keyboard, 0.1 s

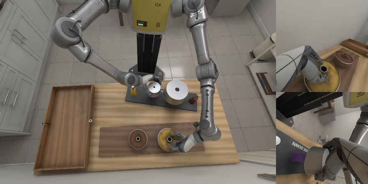R 96 781 347, 53 76 -38, 57 2 82, 80, tips 11 5 134, 26 104 135, 7 100 135, -11 96 131. L 188 833 29, -64 71 29, 42 0 91, 24, tips 14 -23 134, 16 -79 135, 7 -46 80, -11 -44 71. Base. Camera 937, -1 92 38, 100 1 0

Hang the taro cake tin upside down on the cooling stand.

R> d1 f2 s1 x15 L> a1
